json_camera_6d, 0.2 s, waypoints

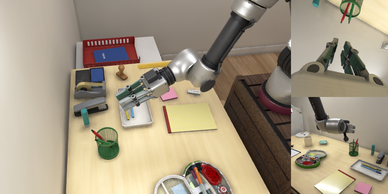R -69 12 794, -87 49 -2, 39 67 -63, 20. Camera 833, 3 -69 -72
{"arm": {"position": [-0.069, 0.012, 0.794], "rotation": [0.296, 0.552, 0.780, 0.394, 0.673, -0.626], "gripper": 0.020}}

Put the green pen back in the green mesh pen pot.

{"arm": {"position": [-0.067, 0.010, 0.792], "rotation": [0.295, 0.552, 0.780, 0.394, 0.673, -0.626], "gripper": 0.020}}
